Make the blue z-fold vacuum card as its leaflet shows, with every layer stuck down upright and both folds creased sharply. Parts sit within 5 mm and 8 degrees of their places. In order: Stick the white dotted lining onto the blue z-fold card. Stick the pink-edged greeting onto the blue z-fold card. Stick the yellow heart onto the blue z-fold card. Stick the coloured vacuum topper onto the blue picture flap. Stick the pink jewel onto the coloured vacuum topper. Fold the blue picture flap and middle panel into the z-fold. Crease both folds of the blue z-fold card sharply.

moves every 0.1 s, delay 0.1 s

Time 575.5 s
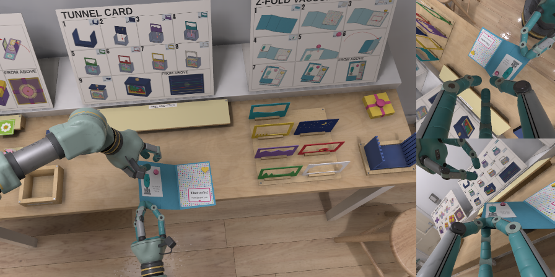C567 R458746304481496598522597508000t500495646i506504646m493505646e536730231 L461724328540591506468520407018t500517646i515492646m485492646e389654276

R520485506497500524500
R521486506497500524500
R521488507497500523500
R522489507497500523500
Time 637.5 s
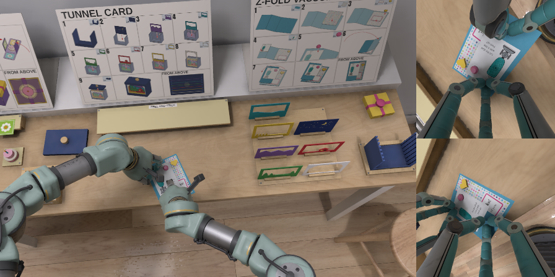C567 R475763316483587546531549419012t500490647i511511649m487510650e541688252 L458764335528595514496515401003t500510646i508495646m492495647e398678280

R503489495i511510503m491507502
R505487491i506506501m497503500
R507485487i501502499m506495497 L501495499
R507484485i493492497m512489495 L502489499
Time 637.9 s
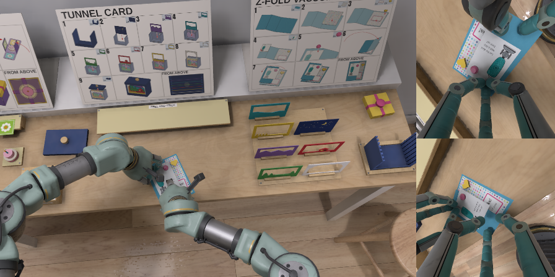C567 R475760315483588545531548418029t500490647i521520653m477518653e542687252 L458764335528595514496515401003t500510646i508495646m492495647e398678280

R507488486i489487495m512488495 L503484499
Ri489487495m509492496 L503482499
R502496495 L502485499
Ri496496498
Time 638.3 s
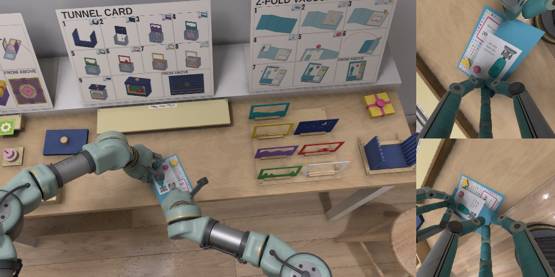C567 R478756311483587546531549418007t500490646i511508648m490506648e547683252 L459759335528595514496515401003t500510646i508495646m492495647e398675280

Ri498498499m501499499
hold
L501498499
hold
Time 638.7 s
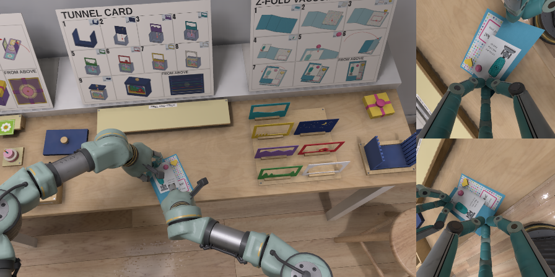C567 R477756311483588545531548418003t500490646i508505647m492505646e546683252 L459758336528595514496515401003t500510646i508495646m492495647e398674280

R501499500
R499502505498499502500 L500502498
R497506511496498504500 L499506498
R496509515495498505500 L498510498
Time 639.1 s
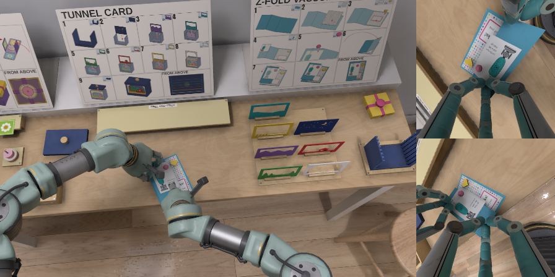C567 R477757313481588543531547417003t500490646i508505646m492505646e546684252 L459759336528595514496515401003t500510646i508495646m492495647e398675280

R496510516495498505500 L498511498
R497512511497498504500 L498510498
R498513505 L498509498
R500513500 L499506498
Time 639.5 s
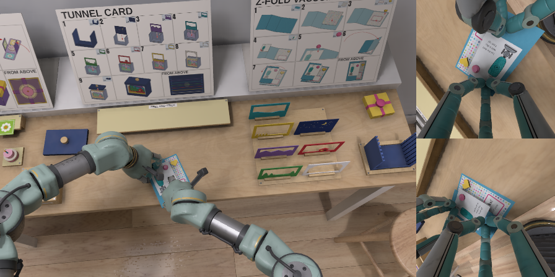C567 R475761317476589539531545416003t500490646i508505646m492505646e543687252 L458762336528595513496515401003t500510646i508495646m492495647e398677280

R501511499
R501509499500500500500
R501509498
R501510498
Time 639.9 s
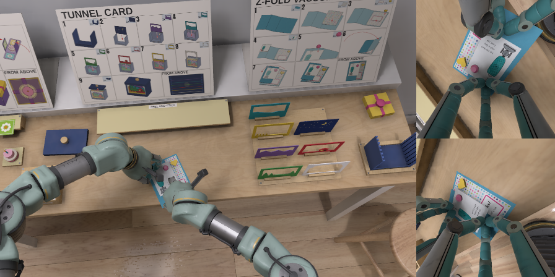C567 R475764317476589539531545416002t500490646i507504645m492504646e542691251 L458764336528595514496515401003t500510646i508495646m492495647e398678279

R501513498i502502502m500501501
R500515499
R500516499i502505503m500504502
R500516500i503506504m500506503
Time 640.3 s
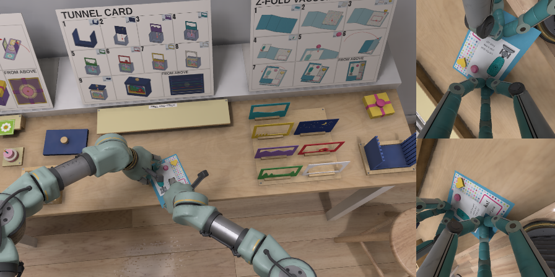C567 R475765317475589539530546416001t500489647i506500644m492500644e541692251 L458763335528595514496515401003t500510646i508495646m492495647e398679280

Ri503508505m499507504
Ri504509505
Ri505510506m498509505
Ri505511506m498510505
Ri505512506m498511505
Ri506513506m497512505
Ri506514506m497513505
Ri507515506m497514505
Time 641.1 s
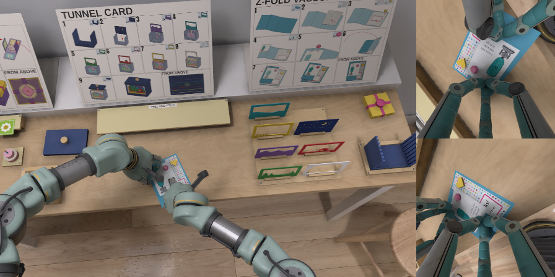C567 R475765317475588540530546417001t500489647i506501644m493501645e541692251 L458764335527595514496515401003t500510646i508495646m492495647e399679280

Ri507516507m497514505
Ri507517507m496515505
Ri508517507m496516505
Ri508518508m496516506
R501517498i509518508m496516506
Ri510519508m496517506
hold
Ri511520507m495518505
hold
Ri512521507m495519505
hold
Ri513521508
Ri513521508m494519506
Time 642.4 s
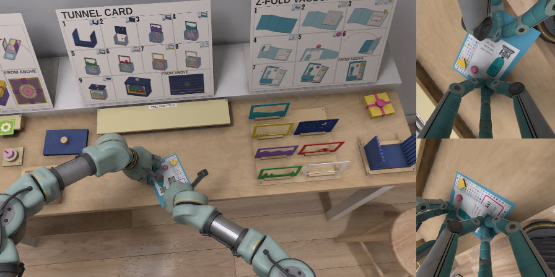C567 R475765318475588540530546417001t500490647i506504646m493504646e541692251 L458764335528595514496515401003t500510646i508495646m492495647e399679280

Ri514522508m494520506
hold
Ri515522508m493520506
Ri515523508
Ri516523508m493520506
Rm493521506
Ri517523508m492521506
Ri517524508
hold
Ri518524508m491521506
hold
Ri519524508
Rm490521506
Ri520524508
Rm490522506
Ri520525508
Ri521525508m489522506
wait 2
Ri522525508m488522506
hold
Ri523525508 L500500501
Rm487521506 L500500502
hold
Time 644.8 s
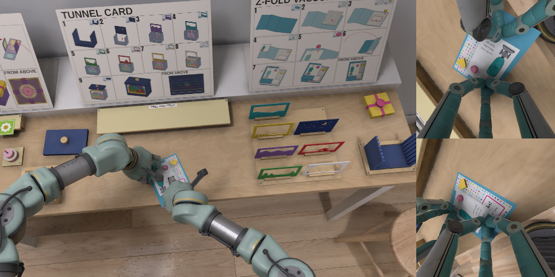C567 R475764318475588540530547417002t500490647i507505645m493505646e541692251 L457764336528595514496515401003t500510646i508495646m492495647e399679280

Ri524525509m487521507
Rm487521507
Ri525525509
Rm486521507
R502517496
R502512496i525524510m486521508
R501507497
R501503497m485521507
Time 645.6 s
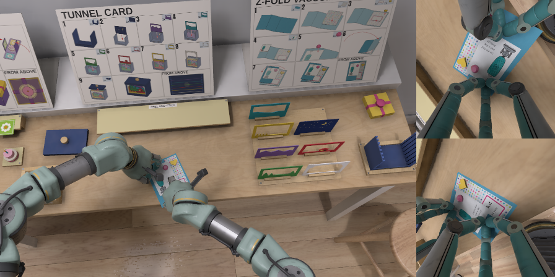C567 R475764318475588540530546417003t500490647i507506646m493506646e541691251 L457764336528595514496515401003t500510646i508495646m492495647e399679280

R502500497i525522508m485518507
R503497497i524520507m486516505
R503494497i522518505m489514504 L501499498
R503492496i519514504m494510502
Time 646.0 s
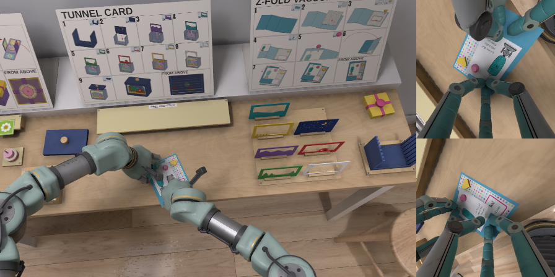C567 R474762318475589539530545416018t500490647i514513651m485517651e541690251 L457764336528595514496515401003t500510646i508495646m492495647e398679280

R505490493i514511503m499503500e505491501
R508488487i508507502m505491498
R509487483i492495498m509486496 L501497498t500500501
R509487481i483484494m509484495 L502492498
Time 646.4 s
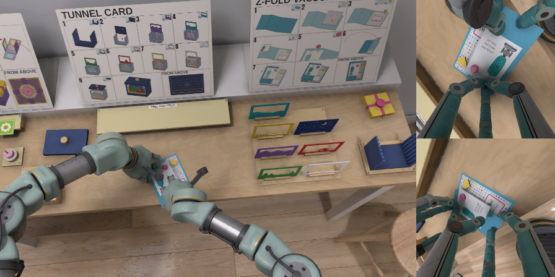C567 R476759317476589539531545416034t500490647i528523654m482522652e543687252 L457764336528595514496515401002t500509646i508495646m492495646e398678280

R508489484i483483493m507488496 L502486499
R505493489i488487494m504493497 L502482499
L502481500
L502482499
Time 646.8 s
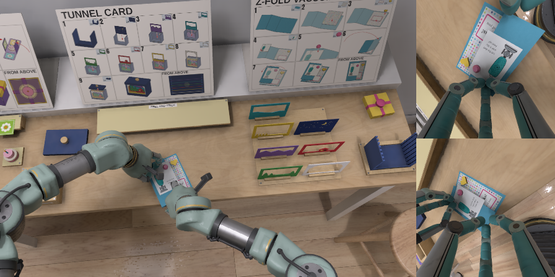C567 R478756312476589539531545416005t500490647i510506647m491505647e549684251 L458760336528595514496515401003t500509647i508495646m492495647e398676280

L502485499
L501490499
hold
hold
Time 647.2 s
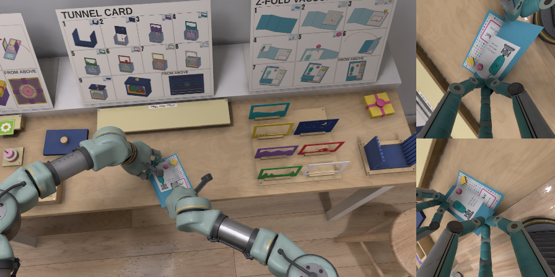C567 R478756311476589539531545416004t500490647i509505646m492505647e549684251 L458756336528595514496515401003t500509647i508495646m492495647e397674280

hold
hold
L501498498
L501497497
hold
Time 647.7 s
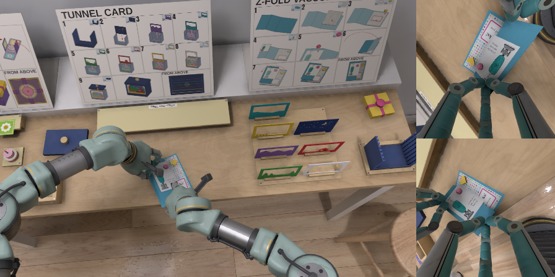C567 R478756311476589539531545416004t500490647i509505646m492505647e549684251 L458756336528595514496515401003t500509647i508495646m492495647e397674280

hold
hold
R494497499505502498500
R488495500509503496500
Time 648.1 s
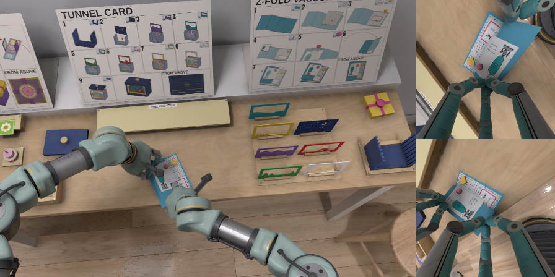C567 R478756312477589540530545416004t500490647i509505646m492505647e549684251 L458755336528595514496515401003t500509647i508495646m492495647e397673280

R483496503510503496500
R484499505508502497500
R487505504505501499500
R491510501 L501498499
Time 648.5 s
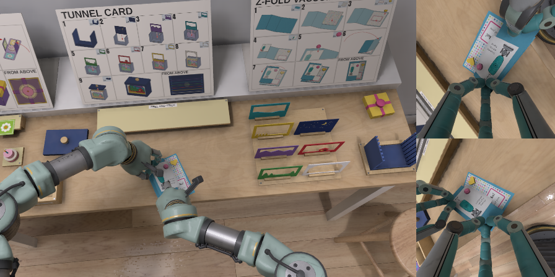C567 R472756313481585549530552420004t500490647i509505646m492505647e543684252 L458755336528595514496515401003t500509647i508495646m492495647e397673280

R494514498 L505497505500500501500
R496515496 L509497512499500502500
R497515497 L511502516499500503500
R498514497 L512507517
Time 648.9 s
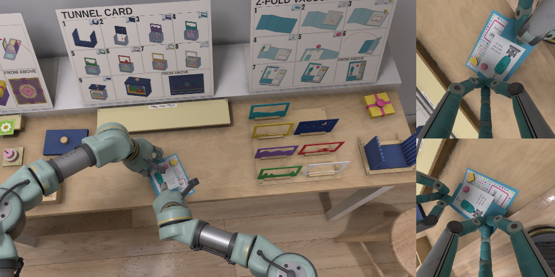C567 R471760313481585549530553421003t500490647i509505646m492505647e541687252 L460755339526596513496514401003t500509647i508495646m492495647e400674280

R499510497 L510512514
R500504498 L507513511
L504510506
hold
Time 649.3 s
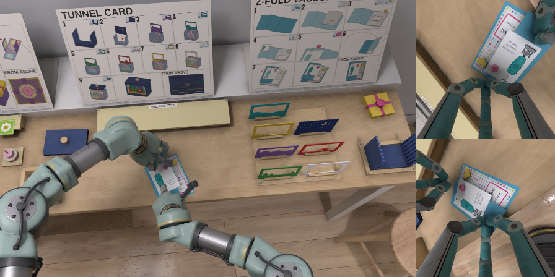C567 R470764313481585549530553421003t500490647i509504646m492505647e540690251 L463760345525596512496514401003t500509647i508495646m492495647e410680282

hold
hold
hold
L501504498
L501509498
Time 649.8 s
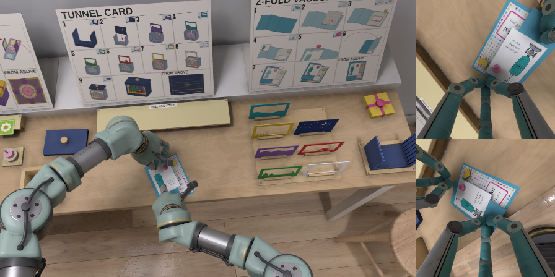C567 R470764313481585549530553421003t500490647i509504646m492505647e540690251 L463761345525596513496514401003t500509647i508495646m492495647e411680282

L501512498
L500511498
L500509498
L500509498t500501500e511507501
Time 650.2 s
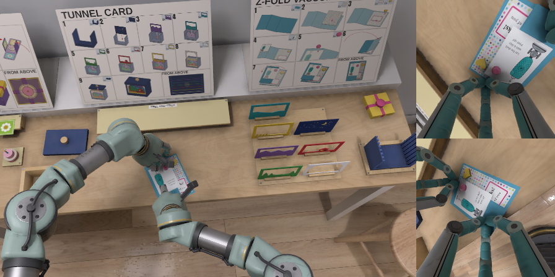C567 R470764313481585549530553421003t500490647i509504646m492505647e540690251 L463764345525596513496514401002t500508646i508495646m492495647e412683282

L500512499
L500514499
L499517500t500503502
L499519500t500504503
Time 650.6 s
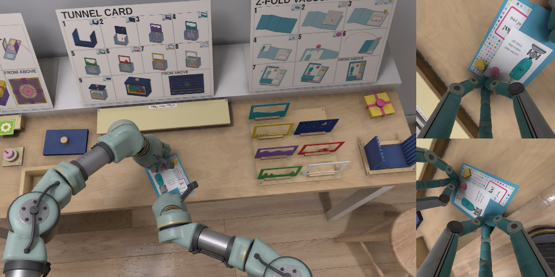C567 R470763312481585550530553421003t500490647i509504646m492505647e539691251 L464765345526596513496514401001t500506644i508495646m492495646e413683282

Lt500505504
Lt500506505
Lt500507505
Lt500509506
Lt500510506
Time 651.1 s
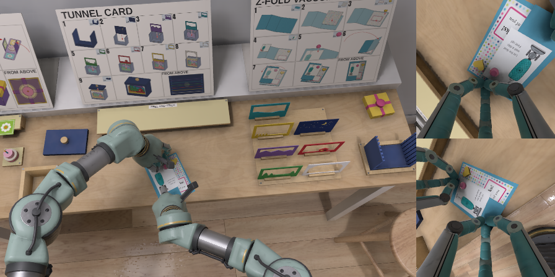C567 R470763312481585550530553421003t500490647i509504646m492505647e539691251 L464765345526596513496514401000t500505644i508494647m493495646e414684282

Lt500511506m498500501
R500500501 Lt500512507
hold
Lt500513507
Lt500514507
Lt500515508m498501501
L499519498t500516508
Lt500517508
Lm498501501
Lt500518508
Lt500519508
Lt500520509
Lt500521509
hold
Lt500521509
Lt500522509
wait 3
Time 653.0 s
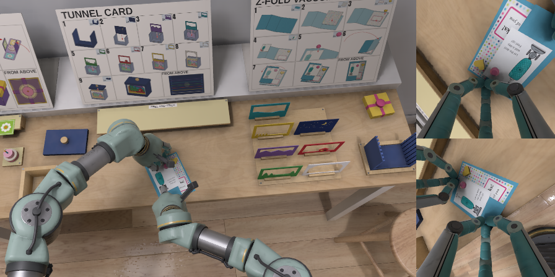C567 R470763312481585550530553421003t500490647i509504646m492505647e539691251 L464765345526596513497515401002t500507645i508494647m491495647e414684282

hold
Lt500523509
hold
hold
Lm499500500
hold
Lt500524508m499499500
hold
Lm501500500
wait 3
Lt500524509
hold
Lt500524510
hold
Lm499500501
hold
L499517496m500501500
L499512497
L499506497
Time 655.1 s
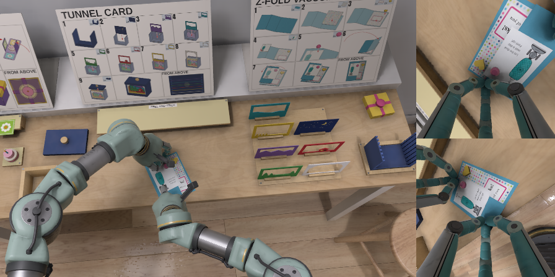C567 R470763313481585550530553421003t500490647i509504646m492505647e539691251 L464764346526596514497515401002t500507645i508495647m492495647e414684282

L500501497
L500497497
L501493495
L501489495t500517505
